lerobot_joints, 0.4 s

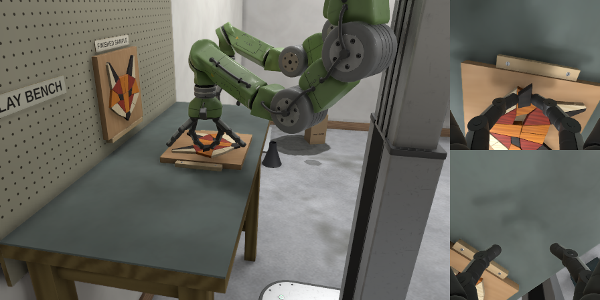R joints 30 -19 64 62 128 137 -127, 423 -393 85, 0 0 -100, -69 -72 0, 126, tips 18 -102 129, 18 104 128, -18 41 147, -18 -41 147. L joints -31 -14 43 82 121 145 -17, 396 8 63, 0 1 -100, 98 17 0, 126, tips 18 104 128, 18 -107 125, -18 -15 147, -18 15 147. Torso joints 796. Base. Camera 142 895 449, 20 -90 -39, -98 -22 0
{"right_j1.pos": 29.7, "right_j2.pos": -18.8, "right_j3.pos": 63.9, "right_j4.pos": 62.3, "right_j5.pos": 128.4, "right_j6.pos": 136.7, "right_j7.pos": -127.4, "right_grip.pos": 100, "right_thumb_x.pos": 18.4, "right_thumb_y.pos": -101.8, "right_thumb_z.pos": 129.3, "right_index_x.pos": 18.4, "right_index_y.pos": 104.0, "right_index_z.pos": 127.8, "right_middle_x.pos": -18.4, "right_middle_y.pos": 41.5, "right_middle_z.pos": 147.0, "right_ring_x.pos": -18.4, "right_ring_y.pos": -40.9, "right_ring_z.pos": 146.8, "left_j1.pos": -31.4, "left_j2.pos": -14.3, "left_j3.pos": 43.2, "left_j4.pos": 81.9, "left_j5.pos": 121.5, "left_j6.pos": 145.2, "left_j7.pos": -16.7, "left_grip.pos": 100, "left_thumb_x.pos": 18.4, "left_thumb_y.pos": 103.7, "left_thumb_z.pos": 127.9, "left_index_x.pos": 18.4, "left_index_y.pos": -106.6, "left_index_z.pos": 125.3, "left_middle_x.pos": -18.4, "left_middle_y.pos": -15.3, "left_middle_z.pos": 147.4, "left_ring_x.pos": -18.4, "left_ring_y.pos": 15.2, "left_ring_z.pos": 147.4, "t1.pos": 796.5, "forward.pos": 0.0, "left.pos": 0.0, "turn_left.pos": 0.0}

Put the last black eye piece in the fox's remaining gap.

{"right_j1.pos": 29.8, "right_j2.pos": -18.9, "right_j3.pos": 64.0, "right_j4.pos": 62.4, "right_j5.pos": 128.4, "right_j6.pos": 136.8, "right_j7.pos": -127.5, "right_grip.pos": 100, "right_thumb_x.pos": 18.4, "right_thumb_y.pos": -101.8, "right_thumb_z.pos": 129.4, "right_index_x.pos": 18.4, "right_index_y.pos": 103.5, "right_index_z.pos": 127.4, "right_middle_x.pos": -18.4, "right_middle_y.pos": 41.1, "right_middle_z.pos": 146.9, "right_ring_x.pos": -18.4, "right_ring_y.pos": -40.7, "right_ring_z.pos": 146.8, "left_j1.pos": -38.2, "left_j2.pos": -4.4, "left_j3.pos": 39.6, "left_j4.pos": 73.5, "left_j5.pos": 126.6, "left_j6.pos": 139.4, "left_j7.pos": -24.7, "left_grip.pos": 100, "left_thumb_x.pos": 18.4, "left_thumb_y.pos": 103.2, "left_thumb_z.pos": 128.4, "left_index_x.pos": 18.4, "left_index_y.pos": -106.8, "left_index_z.pos": 125.1, "left_middle_x.pos": -18.4, "left_middle_y.pos": -8.9, "left_middle_z.pos": 145.4, "left_ring_x.pos": -18.4, "left_ring_y.pos": 8.9, "left_ring_z.pos": 145.4, "t1.pos": 796.5, "forward.pos": 0.0, "left.pos": 0.1, "turn_left.pos": 0.0}
